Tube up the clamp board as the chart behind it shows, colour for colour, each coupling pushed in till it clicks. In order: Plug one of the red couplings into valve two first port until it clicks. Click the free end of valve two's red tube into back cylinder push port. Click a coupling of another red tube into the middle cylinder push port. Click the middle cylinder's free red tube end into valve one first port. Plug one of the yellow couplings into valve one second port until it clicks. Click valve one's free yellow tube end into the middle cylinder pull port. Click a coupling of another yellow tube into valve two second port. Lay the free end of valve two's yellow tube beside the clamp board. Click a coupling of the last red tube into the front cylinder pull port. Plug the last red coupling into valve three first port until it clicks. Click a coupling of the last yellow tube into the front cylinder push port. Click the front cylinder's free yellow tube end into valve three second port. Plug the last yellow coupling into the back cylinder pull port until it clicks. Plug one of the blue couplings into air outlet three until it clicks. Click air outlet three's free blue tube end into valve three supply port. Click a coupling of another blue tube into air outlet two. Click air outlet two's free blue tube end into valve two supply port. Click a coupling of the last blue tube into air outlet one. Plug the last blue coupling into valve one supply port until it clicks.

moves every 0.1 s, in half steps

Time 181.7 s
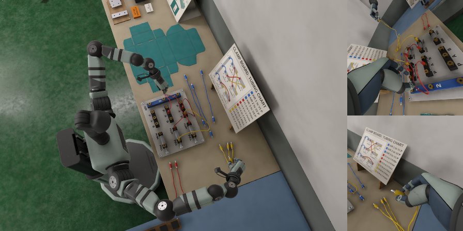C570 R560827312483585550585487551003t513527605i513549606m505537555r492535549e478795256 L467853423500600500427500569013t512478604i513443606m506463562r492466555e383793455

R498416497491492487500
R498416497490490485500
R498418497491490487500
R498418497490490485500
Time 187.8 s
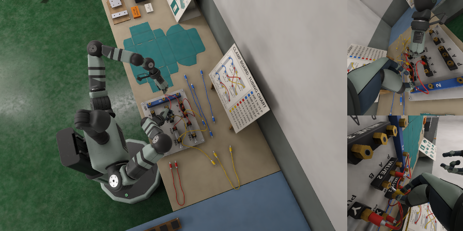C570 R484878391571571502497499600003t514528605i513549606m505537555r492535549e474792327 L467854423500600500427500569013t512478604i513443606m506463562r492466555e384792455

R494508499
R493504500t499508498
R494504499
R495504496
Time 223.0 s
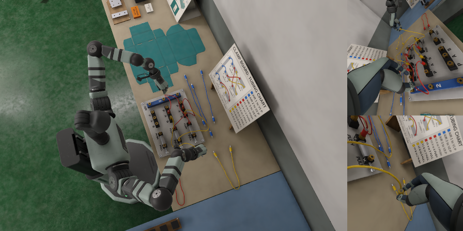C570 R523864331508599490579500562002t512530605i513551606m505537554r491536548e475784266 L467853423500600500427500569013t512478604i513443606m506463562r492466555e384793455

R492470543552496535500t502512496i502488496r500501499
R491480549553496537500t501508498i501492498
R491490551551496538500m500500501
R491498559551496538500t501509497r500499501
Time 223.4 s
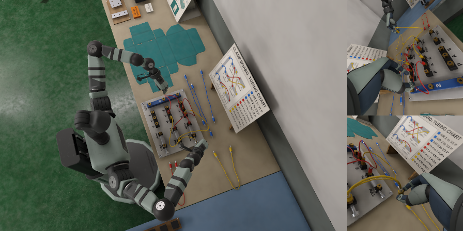C570 R520861344480594529577497564002t512530605i513552606m505537553r491536548e477794256 L467853423500600500427500569013t512478604i513443606m506463562r492466555e384793455

R487510571550496537500t502510497i502489497
R483522583546496534500t502511496i502488496
R484542570536496526500t502512496i502486495m500500499r500500499
R488556548525498517500t502513495i502485495
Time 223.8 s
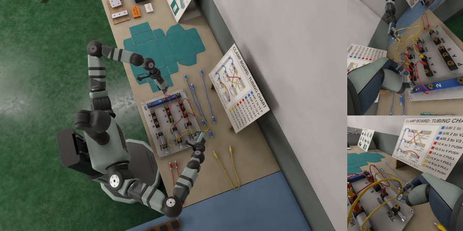C570 R517866359461576552576495565002t512530605i513551606m505537554r491535548e485807259 L467854423500600500427500569013t512478604i513443606m506463562r492466555e384793455

R493554526513500508500t502515495e523552516
R494542509505500504500t502511497i502489497r500501499e514536510
R497524499t501507498i501492498
Rt501508498m500500501r500500501
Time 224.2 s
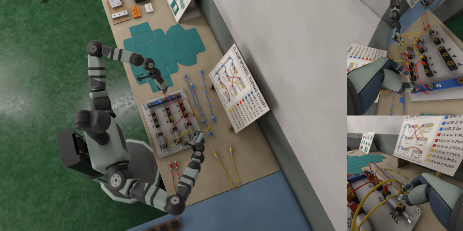C570 R516875363457571556576495565002t512530605i513552606m505537553r491536547e488814261 L467853423500600500427500569013t512478604i513443606m506463562r492466555e383793455

hold
Rm500500502r500499502
hold
hold
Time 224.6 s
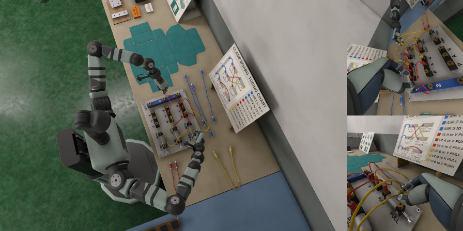C570 R516875363457571556576495565002t512530605i513552606m505537555r491535549e488815261 L467854423500600500427500569013t512478604i513443606m506463562r492466555e383793455

hold
R497510499495500508500
R499522498490500514500
R500524500492500513500
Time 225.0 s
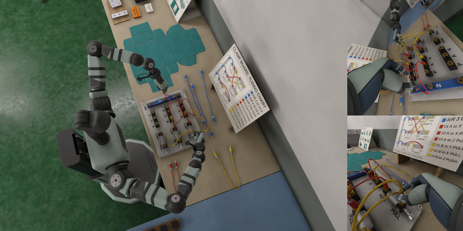C570 R516878362454571554576501565002t512530605i513552606m505537555r491535549e489815263 L467853423500600500427500569013t512478604i513443606m506463562r492466555e383793455

R500518500495500508500
R499514498t501508498i502490497
R498510497
R498506497
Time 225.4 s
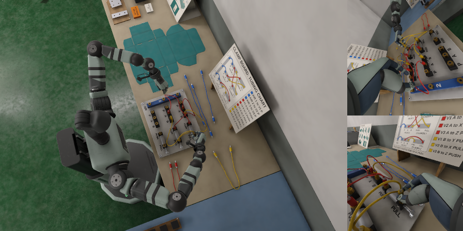C570 R516881362451570552576505565003t512529605i513551606m505537555r491535549e490816265 L467854423500600500427500569013t512478604i513443606m506463562r492466555e383793455

R499504498
hold
hold
R497500499
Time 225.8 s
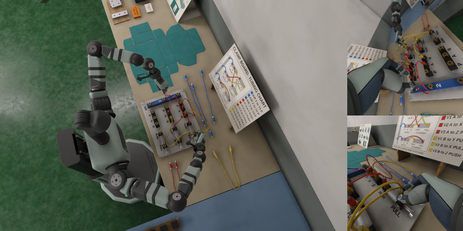C570 R516882363451570552576505565003t512529605i514551606m505537555r491535549e490816265 L467854423500600500427500569013t512478604i513443606m506463562r492466555e383793455

hold
hold
hold
R499502498500490500500
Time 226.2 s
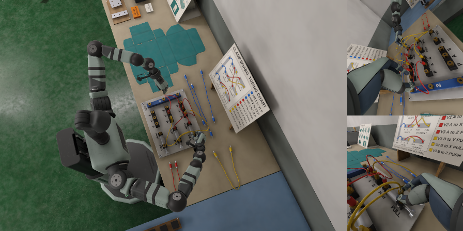C570 R516882363451570552576505565003t512529605i514551606m505537555r491535549e490816265 L467854423500600500427500569013t512478604i513443606m506463562r492466555e383793455

R502504499500480500500t502512496i502487496
R502506499500478500500t502514495i502486495m500500499r500500499
R501510497500478500500t502516494i502483494
R501512497500478500500t502518493i502481492m500500498
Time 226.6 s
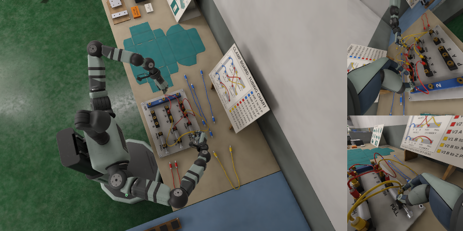C570 R517883362443570543564504577002t513530605i514550606m505537554r491535548e491817269 L467854423500600500427500569013t512478604i513443606m506463562r492466555e383793455

R499512498498478501500t502521492i503479491r500501499
R498512497497486499500t502523491i504477490
Rt502525489i505475488
R497510495498500501500t502526489i505474488
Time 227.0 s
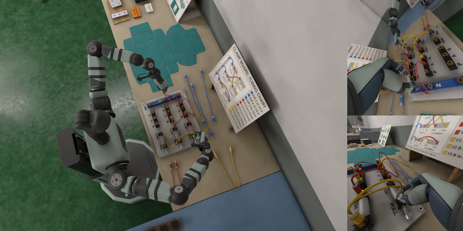C570 R517883363440570538557504582001t514530605i513550606m506537553r491536547e492817272 L467854423500600500427500569013t512478604i513443606m506463562r492466555e384793455

hold
hold
R494510494498508501500
R494512494498520501500
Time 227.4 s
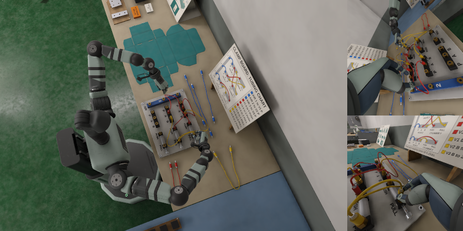C570 R517883363442570541561504580001t514530605i514550606m505537553r491536547e492817271 L467854423500600500427500569013t512478604i513443606m506463562r492466555e384793455

R493512493498524501500
R493514493498524501500
R494514494497516502500
hold
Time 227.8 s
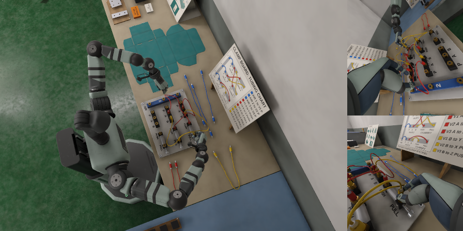C570 R517883362448570549571504571001t514530605i514550606m505537553r491536547e491817267 L467853423500600500427500569013t512478604i513443606m506463562r492466555e384793455

hold
R496506498498500501500
R497500499t501519492i503480491m500500501r500499501
R498494501489500505500t500505497i501494497m500500503r501498505
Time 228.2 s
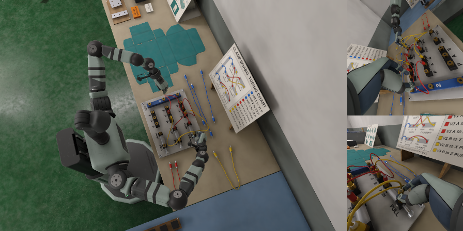C570 R517883362447570548571505570002t513530605i513550606m505537553r491536548e491817267 L467854423500600500427500569013t512478604i513443606m506463562r492466555e384793455

R499488503474500512500t499493499i499505499m500499508r500499506
R498478504459498522500t499492500i499507500m500499505r500499505
R501468504450500526500t500492500i499508500m500500503r500499504
R502468503446500528500i499505500m500500502
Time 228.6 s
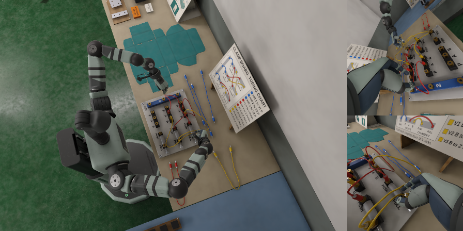C570 R517878363435572525567538564013t512522604i513557605m506537559r491534554e491807279 L467853423500600500427500569013t512478604i513443606m506463562r492466555e383793455

R501476502448500527500t501498500i500501500
R500486500463500520500r500500501
R499492498479500511500t500501500m500500502
R498496497489500505500
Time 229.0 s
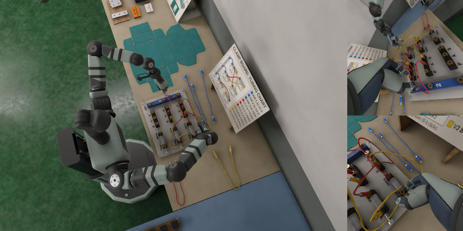C570 R517875363426567510561560552014t513521604i513558606m506536561r492534555e490801296 L467854423500600500427500569013t512478604i513443606m506463562r492466555e383793455

hold
hold
hold
hold
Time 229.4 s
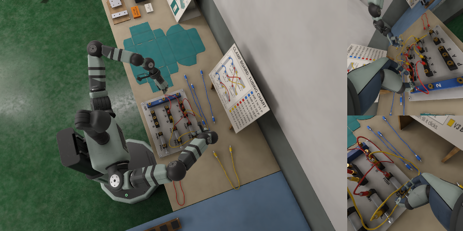C570 R517874363426566508561561551013t513521604i513557606m506536562r492534556e490800297 L467854423500600500427500569013t512478604i513443606m506463562r492466555e383793455

hold
R498500497
R497502495
hold
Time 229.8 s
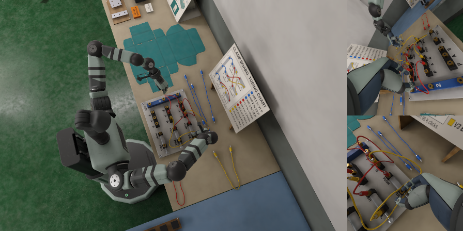C570 R517875362426567508561561551013t513521604i513557606m506536562r492534556e490800297 L467854423500600500427500569013t512478604i513443606m506463562r492466555e383793455

hold
hold
hold
R505488490
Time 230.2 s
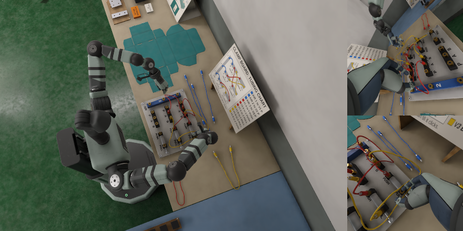C570 R517875362426566508560561551013t513521604i513557606m506536562r492534556e490801297 L467854423500600500427500569013t512478604i513443606m506463562r492466555e383793455

R511478481
R517472475
R519470471
R515470471502500499500
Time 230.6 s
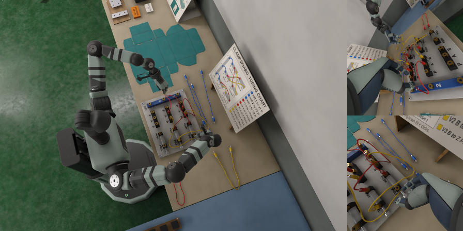C570 R520869358426567508561561551013t513521604i513557606m506536562r492534556e489798295 L467854423500600500427500569013t512478604i513443606m506463562r492466555e383793455

R506476477
R500486486502502499500
hold
hold
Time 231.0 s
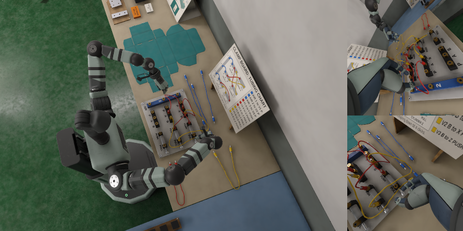C570 R521866355426567510561560551013t513521604i513557606m506536562r492534556e488796292 L467854423500600500427500569013t512478604i513443606m506463562r492466555e383793455

hold
B498503500
B494513500
B488527499
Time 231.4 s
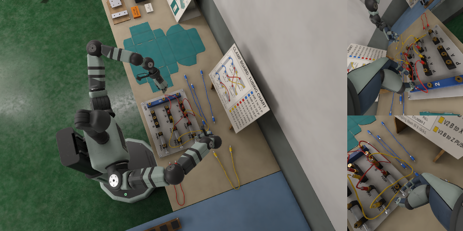C570 R520867356426567510561560551013t513521604i513557606m506536562r492534556e486796294 L466854424499600500427499569013t512478604i513443606m506463562r492466555e382793457

B483540499
B478548500
B476552500
B477551499
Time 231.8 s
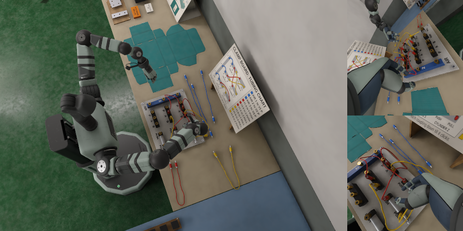C570 R502866375427567510562560551013t513521604i513557606m506536562r492534556e471796309 L448854443500600500428500569013t512478604i513443606m506463562r492466555e366793472

B480546499
B484536499
B489524500
B496510500
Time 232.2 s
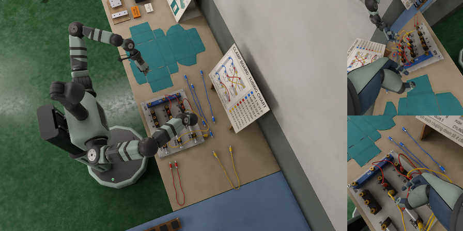C570 R491866386427567510562560550013t513521604i513557606m506536562r492534556e459796322 L437854454500600500428500569013t512478604i513443606m506463562r492466555e355792485

R502500492
hold
hold
hold
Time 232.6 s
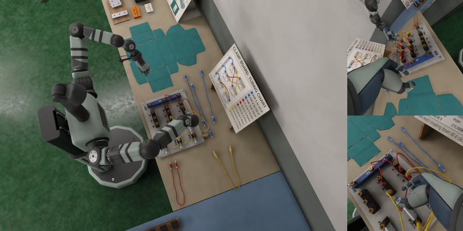C570 R493867384426567510562560551013t513521604i513557606m506536562r492534556e459796323 L439854453499600500428499569013t512478604i513443606m506463562r492466555e355792485

hold
hold
hold
hold
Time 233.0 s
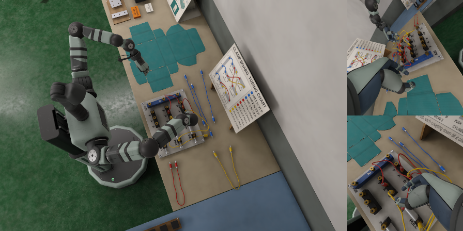C570 R492866385426567510562560551013t513521604i513557606m506536562r492534556e459796323 L438854453500600500428500569013t512478604i513443606m506463562r492466555e355793486

R496492476502502499500
R490484452506502498500
R487484422511506495500
R488490401516508492500
